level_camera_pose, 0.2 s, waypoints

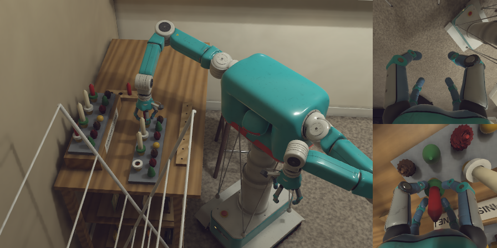R -196 1262 1343, -3 100 -1, -96 -3 -26, 40, tips 0 -27 123, 27 0 123, 0 27 123, -27 0 123. L 347 1137 813, 1 100 0, -63 1 78, 70, tips 0 42 123, 41 0 123, 0 -41 123, -42 0 123. Base. Camera 2100, 0 70 72, 100 0 0
R451816586497600499404497474040t500500500i500500500m500500500r500500500 L587784453501600500437501578070t500500500i500500500m500500500r500500500 B500500500

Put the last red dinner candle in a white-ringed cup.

R451811586497600499404496473042m500501500r499500500 L587784453500600500437500578070i501500500m500499500r499500500
